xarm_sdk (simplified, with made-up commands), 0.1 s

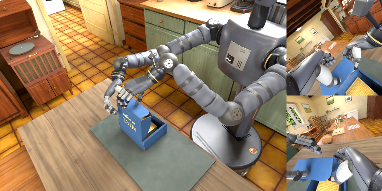R 749 -10 171, -9 81 -58, 99 15 4, 47, tips 15 12 124, 21 73 125, 4 74 125, -13 74 122, -28 74 109. L 713 31 227, 35 -3 -94, -93 10 -35, 51, tips 14 -14 125, 21 -79 125, 4 -79 125, -13 -80 121, -28 -82 110. Base. Camera 853 574 766, -26 -69 -68, -90 42 -9
right.set_servo_cartesian([749.1, -10.0, 170.9, 176.1, -54.1, 101.5])
right.set_gripper_position(416)
right.move_thumb(14.8, 11.6, 123.7)
right.move_index(21.2, 73.3, 125.1)
right.move_middle(3.7, 73.7, 125.4)
right.move_ring(-12.6, 73.6, 121.5)
right.move_little(-27.8, 73.7, 109.3)
left.set_servo_cartesian([713.4, 30.6, 227.3, -159.6, 0.4, -95.7])
left.set_gripper_position(450)
left.move_thumb(14.0, -13.6, 124.6)
left.move_index(21.0, -79.4, 125.0)
left.move_middle(3.9, -79.4, 125.4)
left.move_ring(-12.9, -79.9, 121.4)
left.move_little(-27.7, -81.8, 109.5)
base.move(0.0, 0.0, 0.0)

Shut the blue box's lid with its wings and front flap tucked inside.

right.set_servo_cartesian([755.1, -31.9, 166.3, 173.7, -52.4, 102.4])
right.set_gripper_position(425)
right.move_thumb(15.8, 11.3, 123.7)
right.move_index(21.2, 73.6, 125.1)
right.move_ring(-12.6, 73.8, 121.5)
right.move_little(-27.9, 75.6, 108.8)
left.set_servo_cartesian([710.1, 29.1, 221.8, -160.5, 0.1, -95.7])
left.set_gripper_position(436)
left.move_thumb(14.8, -14.8, 124.6)
left.move_index(21.0, -80.2, 125.4)
left.move_ring(-12.9, -80.6, 121.4)
left.move_little(-27.6, -82.0, 109.5)
